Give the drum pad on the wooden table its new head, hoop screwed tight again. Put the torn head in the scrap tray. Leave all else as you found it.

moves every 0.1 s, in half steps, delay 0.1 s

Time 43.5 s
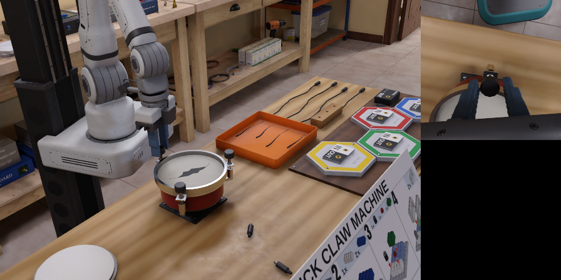C528 R462638495500600500559500581032e425514550

R500500500
R500500500500504500500
R500498500498500501468
hold
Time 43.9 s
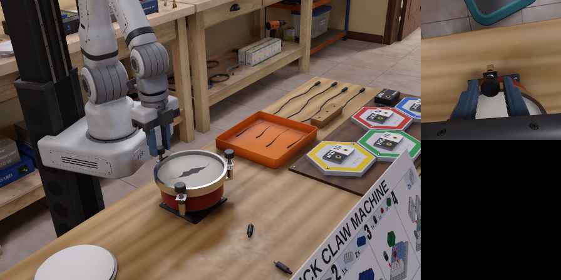C528 R462638495500600500569500572032e425514550

R500500500
hold
hold
hold
R501500502502454499500
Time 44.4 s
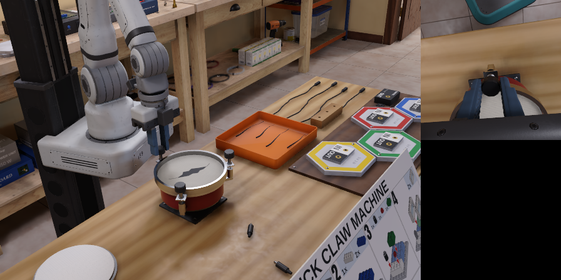C528 R462638495500600499569501572024e425514550

R501500502502410499500
R501500502502388499500
R501500502502386499500
R501500502502384499500
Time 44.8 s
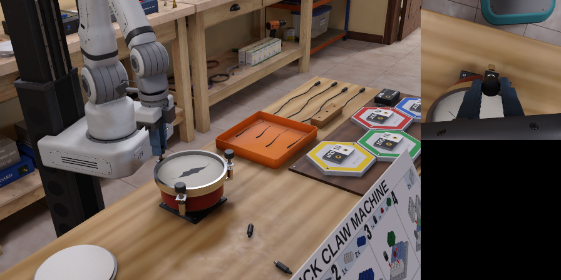C528 R462638495500600499517501599024e424514550

R501500502502384501500
R501502502502386501500
R501502502502386501500
R501502502502386499500
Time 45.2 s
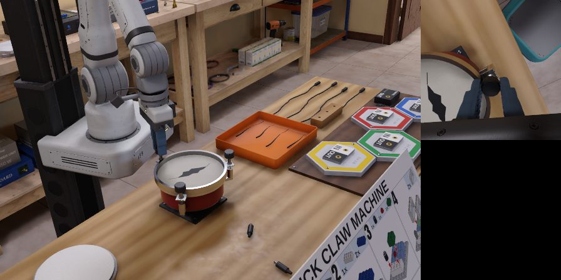C528 R462637495500600499440500580024e424514550

R501502502502384499500
R501502502502384501500
R501502502502386501500
R501502502502386501500
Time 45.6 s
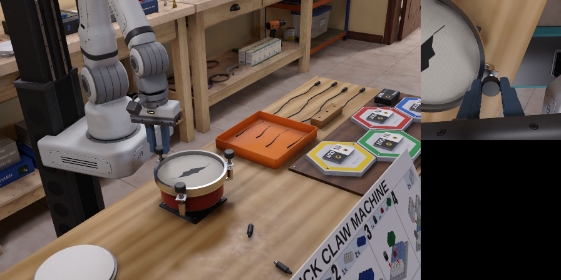C528 R462637495500600499401500511024e424514550

R501502502501386502500
R501502502501386502500
R501502502501386502500
R501502502501384502500
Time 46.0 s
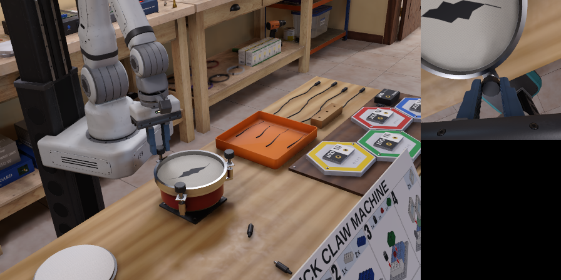C528 R462637495500600500423500436024e424514550

R501502502501384502500
R501502502501386502500
R501502502502386499500
R501502502502386499500
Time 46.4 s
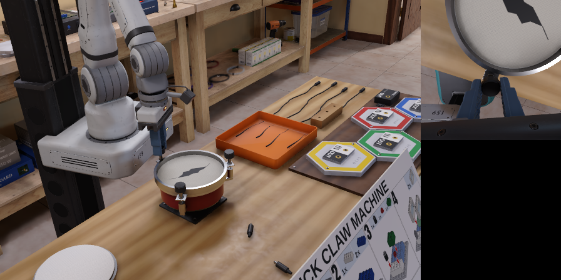C528 R462637495500600500493500400024e424514550

R501502502500384500500
R501502502500384500500
R501502502501386502500
R501502502501386502500
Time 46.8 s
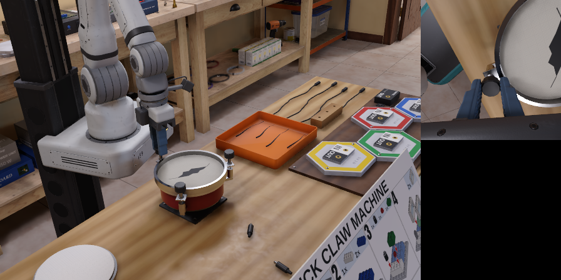C528 R462637495500600499568500426024e424514551

R501502502502386499500
R501502502502386499500
R501502502502392501500
R500498500500430500500
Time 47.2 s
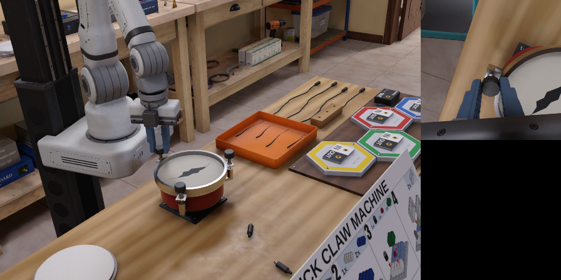C528 R462637495500600500600500497024e425514550

R500494500500472500500
R501492502
hold
hold
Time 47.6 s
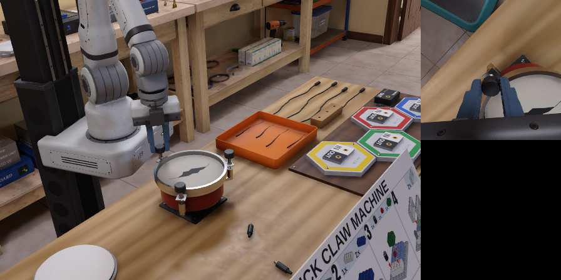C528 R462636495500600500598500519024e424514551

hold
R500478500
R502456501
R516432512500504500500
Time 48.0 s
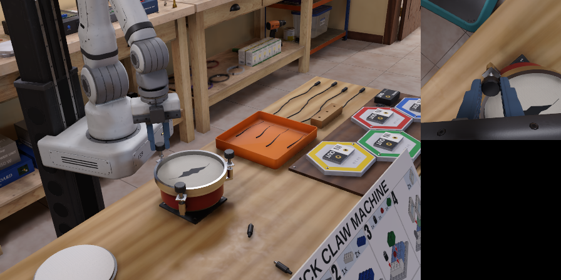C528 R462632495500600500598500519024e422514554

R536426526500506500500
R561446543500508500500
R580476559502508499500
R590496565502510499500
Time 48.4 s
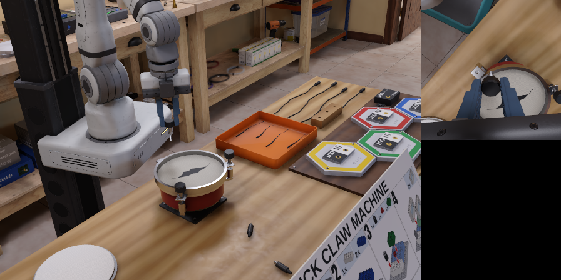C528 R473621503499600499599501513024e418514560

R593500568502510499500
R593502568501508498500
R592502566501508498500
R592502566500508500500
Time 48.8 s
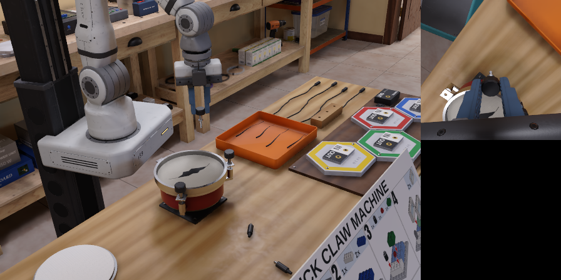C528 R492621517500600500600500507024e424514556

R593502568500510500500
R593502568502508499500
R592502566501508498500
R592502566501508498500
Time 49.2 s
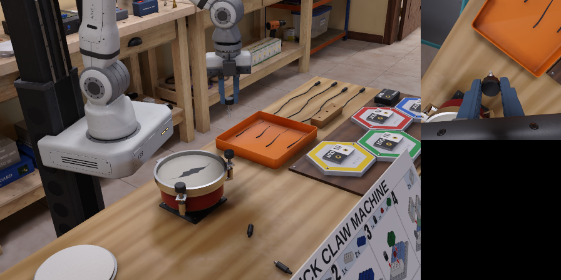C528 R511621531499600499600501501024e435515554

R593502568501510498500
R593502568502510499500
R592502566500510500500
R592504566500508500500
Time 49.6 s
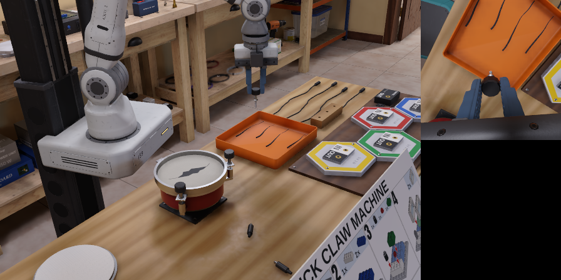C528 R530621544499600500600501495024e449519555

R592502566501508498500
R592502566501508498500
R592500566500508500500
R593502568500508500500
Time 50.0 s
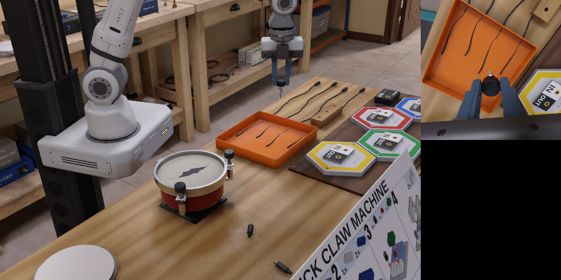C528 R549621558499600499599501489024e464525559

R591502569502508499500
R591500567501510498500
R590502565499510498500
R588518563499508498500
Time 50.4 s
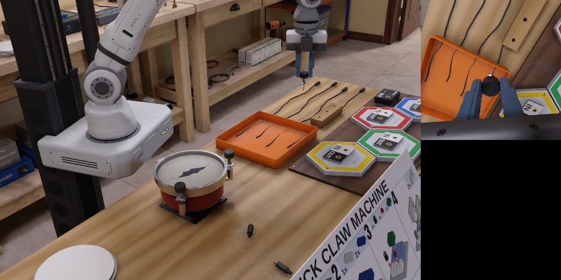C528 R568622572499600499598500482024e480535565

R580538559500508500500
R567564548502510499500
R552584540501508498500
R539586529501508498500
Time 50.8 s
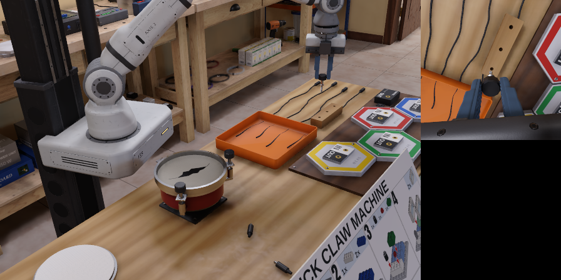C528 R582633582499600500597501476024e494549570

R529572521500506500500
R518540512
R505514505
hold
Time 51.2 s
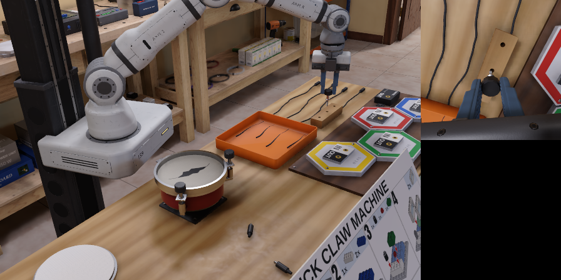C528 R586643585499600500597501474024e499556572

hold
R498512494
R497522490
R498528492
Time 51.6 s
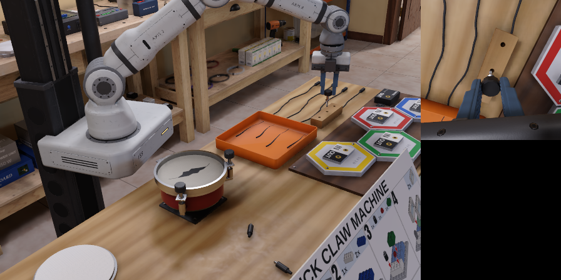C528 R586646584499600500597501474024e499556572

R499524498
R498516501499500498500
hold
hold
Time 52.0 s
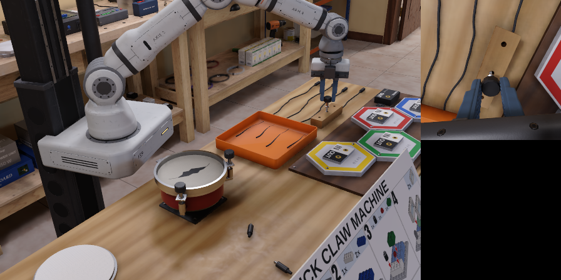C528 R586649584500600500597500474024e500557572

hold
R500512500
R500522500
R500526500
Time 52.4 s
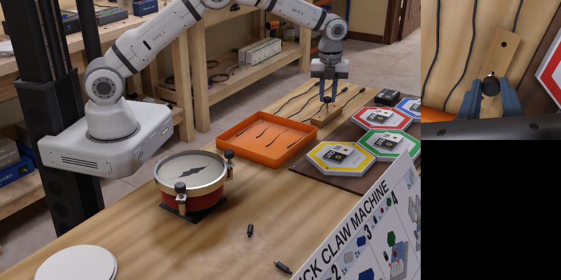C528 R586651584500600500597500474024e500557572

R500518500
R500510500
hold
hold
R500504500500500500514
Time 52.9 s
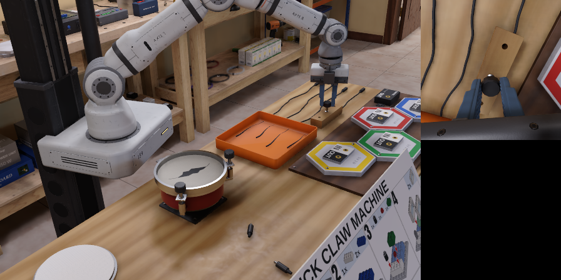C528 R586653584500600500597500474024e501558572

hold
hold
hold
hold
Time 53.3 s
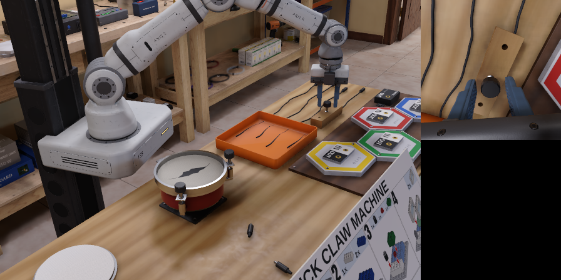C528 R586654584500600500597500474038e501559572

hold
R495468495500514500500
R488438487500528500500
R479418477500536500500
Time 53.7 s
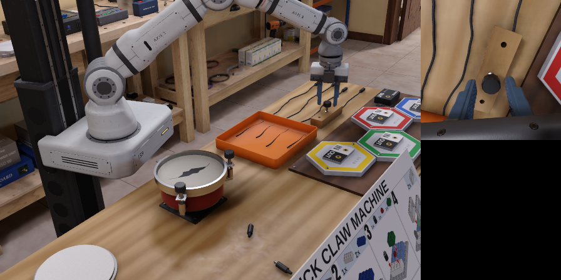C528 R585648583500600500594500465038e499555571

R473420468500536500500
R469426461500538500500
R463438454500538500503
R454460444501538502500
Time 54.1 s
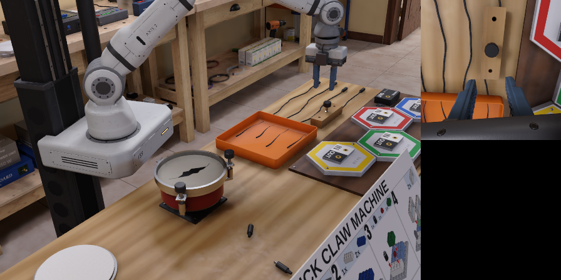C528 R578633575501600500581499441038e491545567

R445480436501538502500
R439494429500538500500
R439498429500538500500
R439498429500538500500
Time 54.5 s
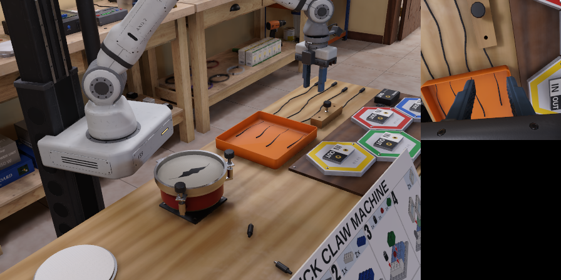C528 R567631562500600500562500422041e481535560

R441498427501538502500
R439498427500538500500
R439500427498538501500
R439500427498538501500
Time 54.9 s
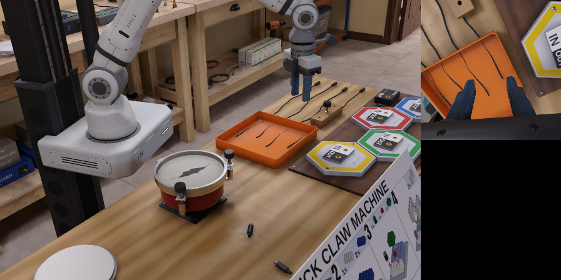C528 R554631547500600500538500408041e472529554

R441500429501538502500
R439500429501538502500
R439498427498538501500
R439498427498538501500
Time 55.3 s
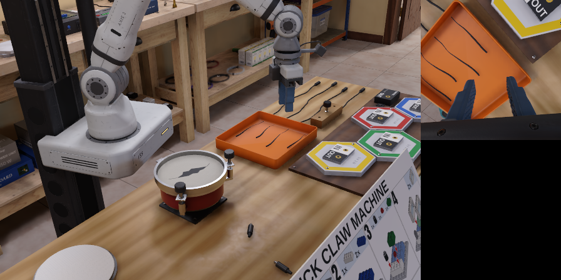C528 R542631532500600500512500401041e463525549

R439500427500538500500
R441500429500538500500
R439498429500538500500
R439498427498538501500
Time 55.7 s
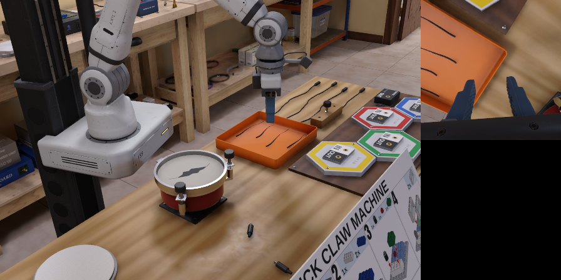C528 R529631517501600501485501401041e456522545

R439500427498538501500
R441500427501536502500
R441500429501538502500
R439500427498538501500
